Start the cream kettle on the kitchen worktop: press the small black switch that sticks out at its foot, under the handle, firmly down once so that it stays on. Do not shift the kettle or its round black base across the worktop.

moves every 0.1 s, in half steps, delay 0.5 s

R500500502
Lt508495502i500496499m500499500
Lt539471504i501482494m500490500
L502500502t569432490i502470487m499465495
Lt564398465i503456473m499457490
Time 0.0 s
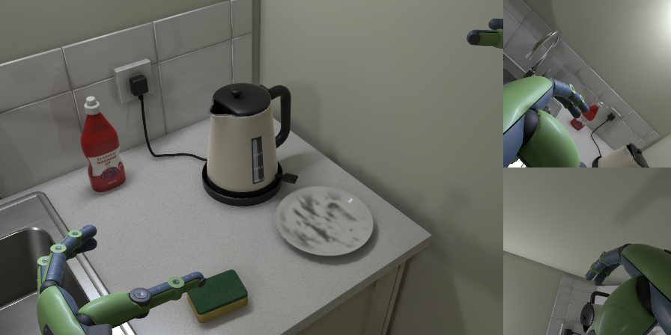C539 R569567395415511552552532579118t515472641i523610644m506610644e636582260 L472611350541525588591499458118t515527641i523390644m506390644e492572201

Lt519386445m498453478
Lt480414453i502482484
Lt477459477i501495494m499488490
Lt486489496i498504504m500501500
Lt496510509i491533525m499529518
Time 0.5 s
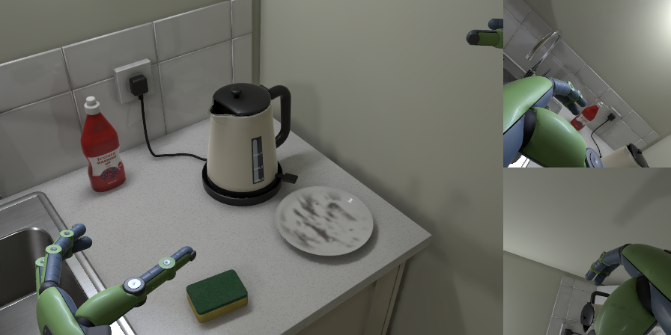C539 R569567395415511552552532579118t515472641i523610644m506610644e635582260 L472611350541525588591499458103t572484640i525366635m506366642e492572201

Lt489527515i488575536m499596518
Lt475544512i491601524m502627472
Lt460555498i496575508m503597443
Lt464544491i501546494m503540447
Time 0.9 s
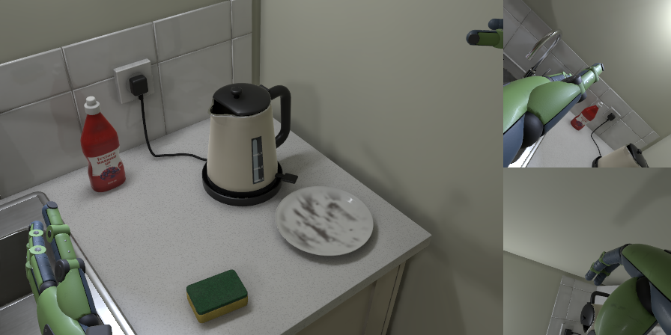C539 R569567395415511552552532579118t515472641i523610644m506610644e635582260 L472611350541525588591499458033t571383587i527340614m504331623e492572201

Lt479524492i501515496
Lt493509496i500509497
Lt497504498i500505498m500501497
L506502511499500504500m500501497
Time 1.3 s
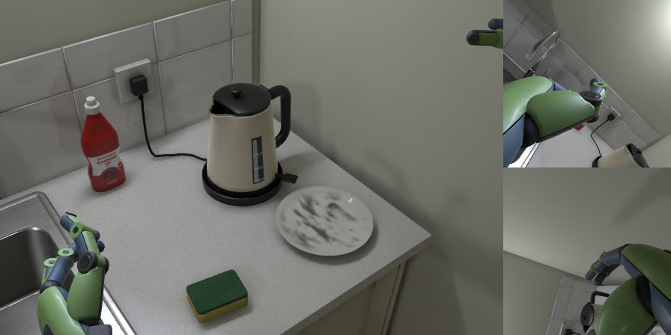C539 R569567395415511552552532579118t515472641i523610644m506610644e635582260 L472611350541525588591499458000t553416602i514428651m504449624e492572201

L517506528498502508500m500501497
L534512554497502516500t499501500m500501497
R502500502 L549520578495504524500m500500497
L563526599494504529500
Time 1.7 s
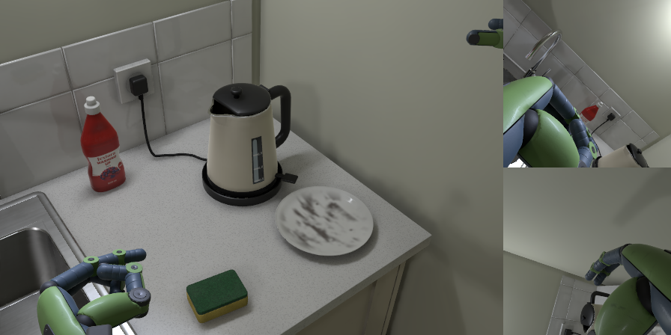C539 R569567395415511552552532579118t515472641i523610644m506610644e635582260 L472611350541525588591500458000t524449592i515456645m506467587e492572201

L572532615493506533500
L577534622492506537500m500499499
L580536627492506537500
L582538627492506539500
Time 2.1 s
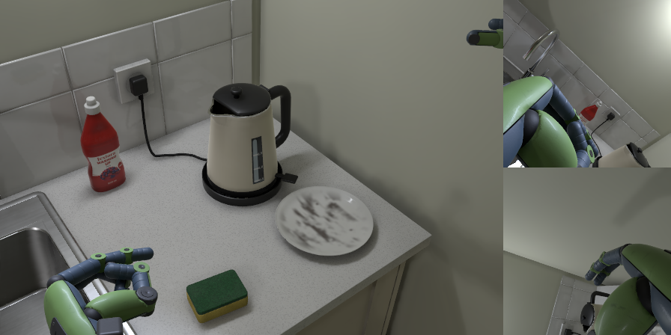C539 R569567395415511552552532579118t515472641i523610644m506610644e635582260 L475612354541528587590503457000t522452591i515459644m506468584e493567209

L582538629492506539500
L580540629492506539500
L580542629492506539500
L580544629492508539500
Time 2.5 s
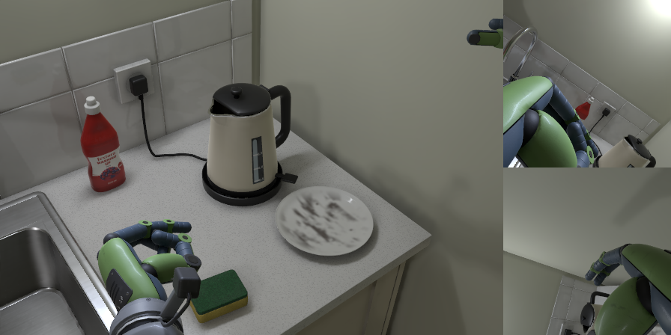C539 R570567395415511552552532579118t515472641i523610644m506610644e635582260 L485617370537538585587517454000t522452591i515459644m506467582e491559230

L578548628492508539500
L576550628492508539500
L574552628492506539500
L572554627492506539500
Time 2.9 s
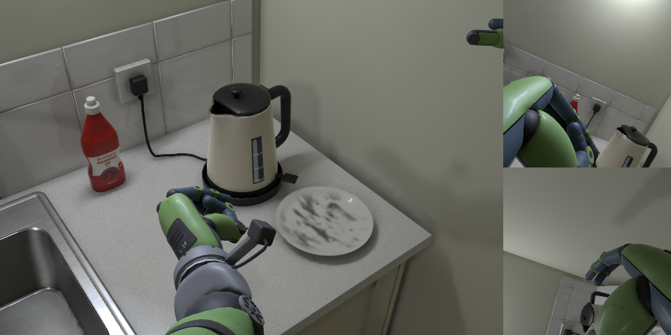C539 R569567395415511552552532579118t515472641i523610644m506610644e635582260 L498624392531549581580534450000t522452591i515459644m506466581e481559254

L569558629492506539500
L565562628492506539500
L562566627494506540500
L556570624494506540500
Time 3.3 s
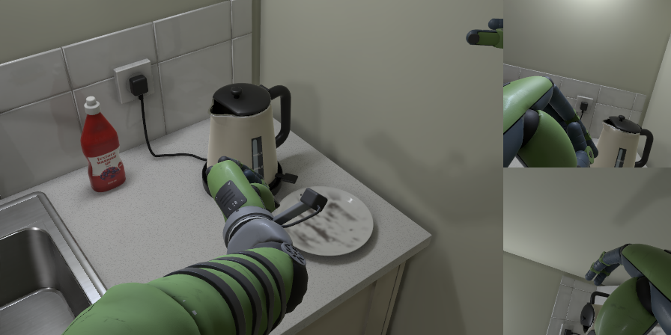C539 R569567395415511552552532579118t515472641i523610644m506610644e635582260 L509632411523559578569546445000t522452591i515459644m506466581e478563280

L552574623494508540500
L544580621494508540500
L538586620492508539500
L531592619494506540500
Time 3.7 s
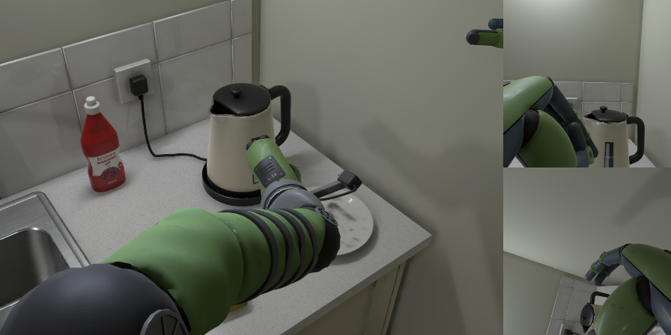C539 R569567395415511552552532579118t515472641i523610644m506610644e635582260 L517640427514565575559555441000t522452591i515459644m506466581e483571303

L523598615494506540500
L515598605494506538500
L507596593495506536500
L501584576496506530500
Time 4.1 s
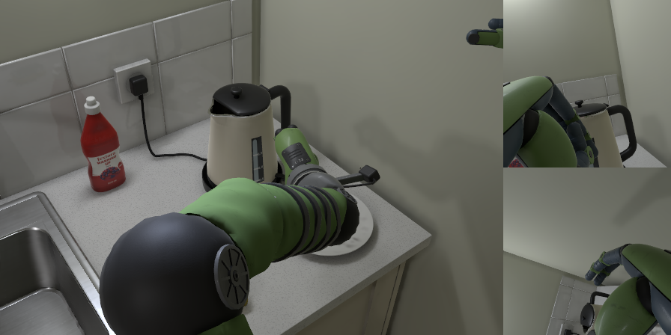C539 R570567395415511552552532579118t515472641i523610644m506610644e635582260 L524651446503570571544563436000t522452591i515459644m506466581e492582321

L496570558495506524500
L494548540497504516500
hold
hold
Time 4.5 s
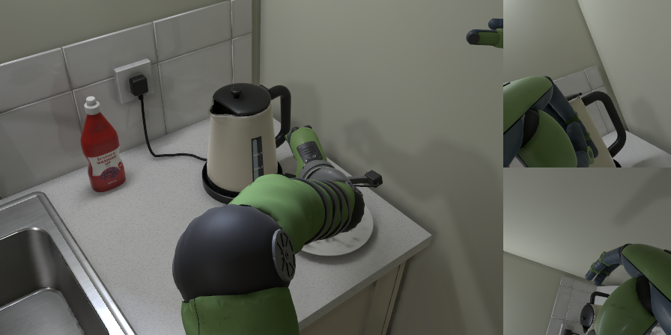C539 R570567395415511552552532579118t515472641i523610644m506610644e635582260 L527666463491572568529568432000t522452591i515459644m506466581e502596336

hold
hold
hold
hold
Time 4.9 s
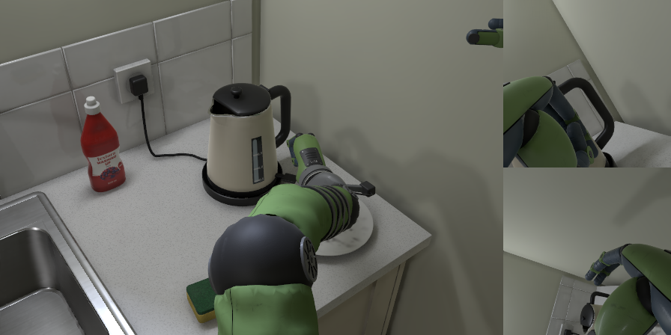C539 R570567395415511552552532579118t515472641i523610644m506610644e635582260 L526677472484573567519569430000t522452591i515459644m506466581e506605342

hold
L499496496
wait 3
L498498498
L498506500
L495516503
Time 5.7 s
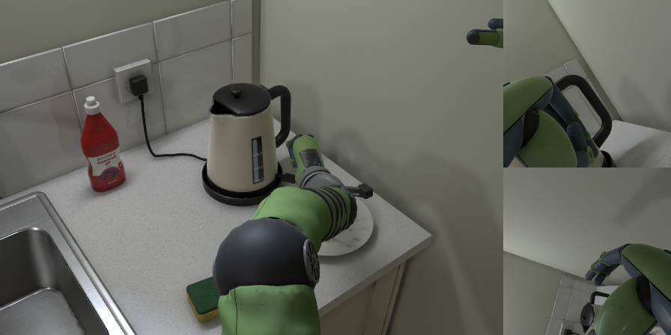C539 R570567395415511552552532579118t515472641i523610644m506610644e636582260 L526678473483572567518569430000t522452591i515459644m506466581e506606342

L494530507
L494538507
L495540505
L495538503
L498536502
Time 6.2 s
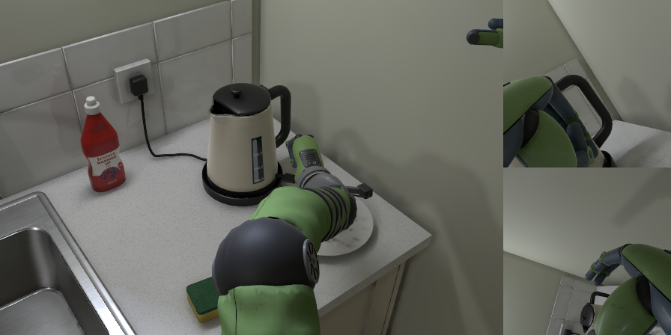C539 R570567395415511552552532579118t515472641i523610644m506610644e635582260 L526678473483572567518569430000t522452591i515459644m506466581e506606342

L498530500
L498524498
L498520498
L498514498
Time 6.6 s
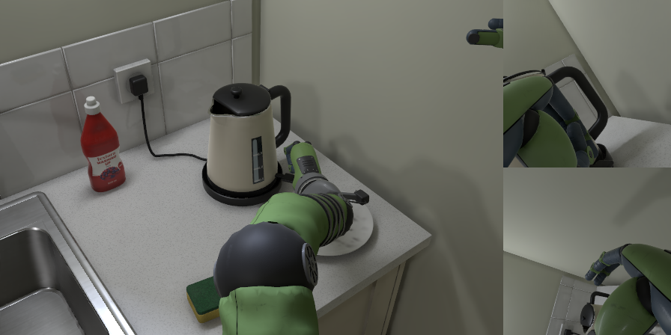C539 R570567395415511552552532579118t515472641i523610644m506610644e635582260 L525685474483573567518569430000t522452591i515459644m506466581e506610344

hold
hold
hold
L499480496500500500500
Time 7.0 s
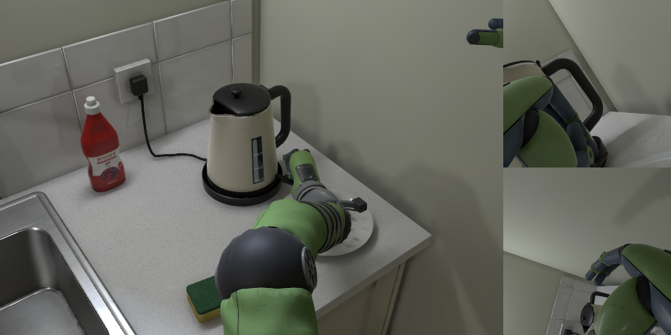C539 R570567395415511552552532579118t515472641i523610644m506610644e635582260 L525689474483573567518569430000t522452591i515459644m506466582e506613346

L500454488
L506418471
L512392449e488410450
L520384424e484394438
L523386407
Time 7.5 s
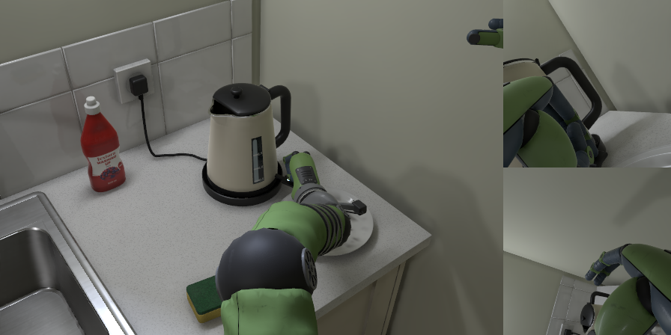C539 R570567395415511552552532579118t515472641i523610644m506610644e635582260 L525689474483572567518569430000t522452591i515458644m506466582e506613346

L527396391
L528408383
L525424391
L521442406
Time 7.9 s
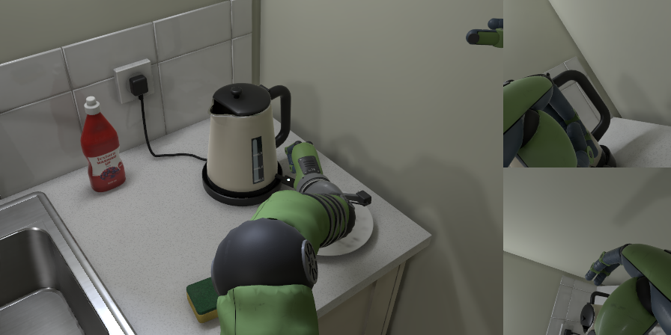C539 R570567395415511552552532579118t515472641i523610644m506610644e636582260 L526676469483572567518569430000t522452591i515459644m506466582e505603340

L515462436
hold
hold
hold
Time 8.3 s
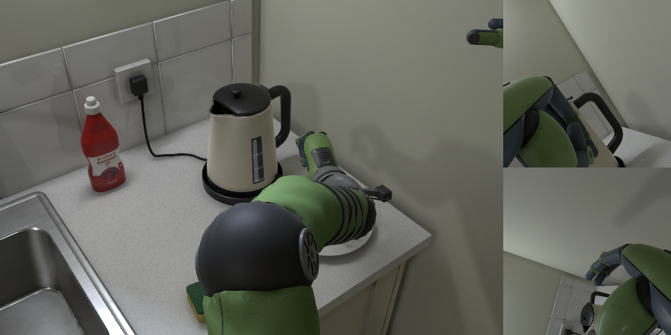C539 R570567395415511552552532579118t515472641i523610644m506610644e636582260 L530662453483572567518569430000t522452591i515459644m506466582e503587328

hold
hold
hold
Li500499500
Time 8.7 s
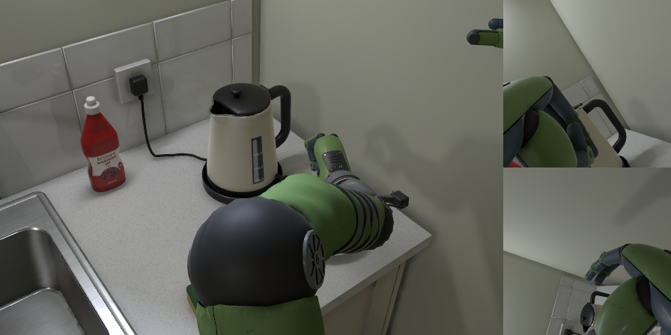C539 R570567395415511552552532579118t515472641i523610644m506610644e636582260 L532657446483572567518569430000t522452591i515459644m506466582e503581323

Lt500500510i499489503m500500504
Lt498513536i499469505m499498522
Lt495545551i502453504m498466552
Lt494568539i506450500m498442554
Lt496559515i506466497m499432536
Lt498533498i506477495m502458511
Lt500513496m502477501
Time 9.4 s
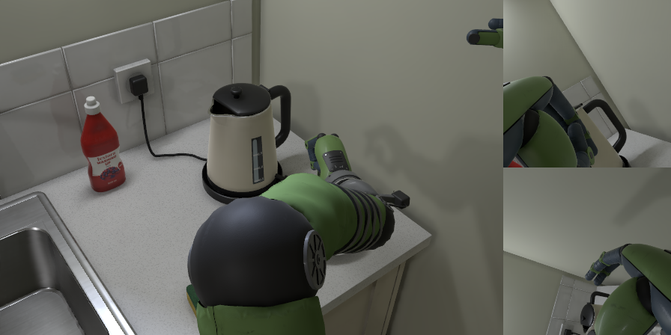C539 R570567395415511552552532579118t515472641i523610644m506610644e636582260 L532657446483572567518569430000t521453605i514447647m506467589e503581323

Lm502490500
hold
Lt500502499m500498500
hold
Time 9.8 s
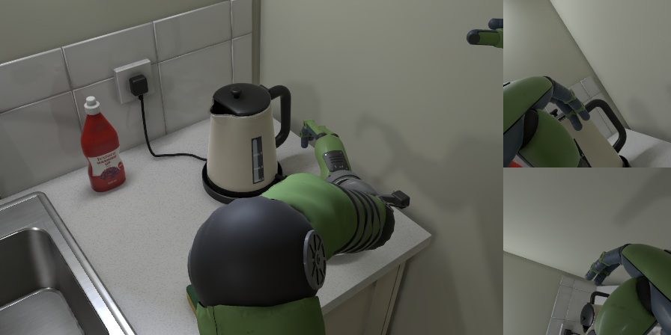C539 R570567395415511552552532579118t515472641i523610644m506610644e636582260 L532657446483572567518569430113t515523642i522394645m505397644e503581323

hold
hold
hold
hold
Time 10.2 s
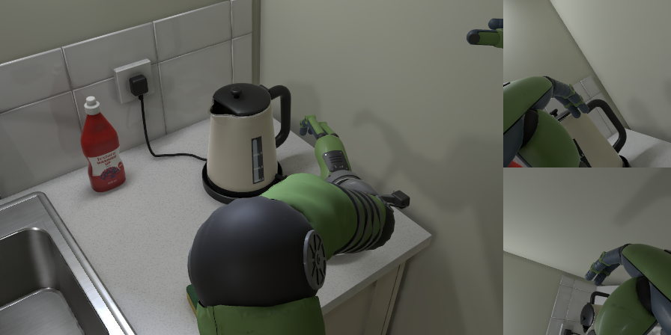C539 R570567395415511552552532579118t515472641i523610644m506610644e636582260 L532657446483572567518569430118t516527641i523390644m506390644e503581323

hold
hold
hold
hold
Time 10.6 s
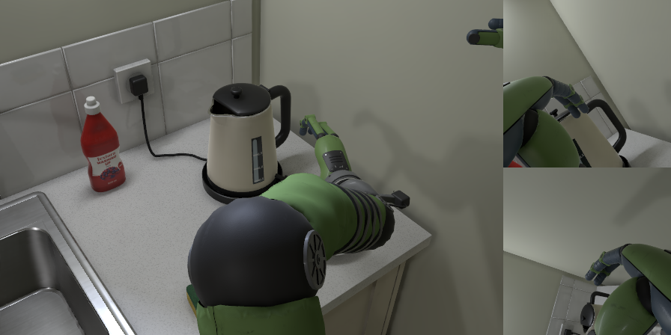C539 R570567395415511552552532579118t515472641i523610644m506610644e636582260 L532657446483572567518569430118t515528641i523390644m506390644e503581323

hold
hold
hold
hold
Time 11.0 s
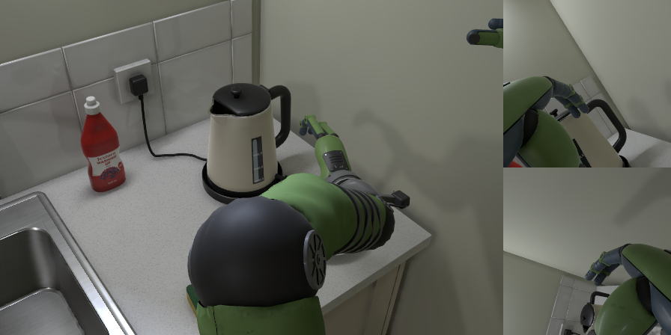C539 R570567395415511552552532579118t515472641i523610644m506610644e636582260 L532657446483572567518569430118t515528641i523390644m506390644e503581323

done
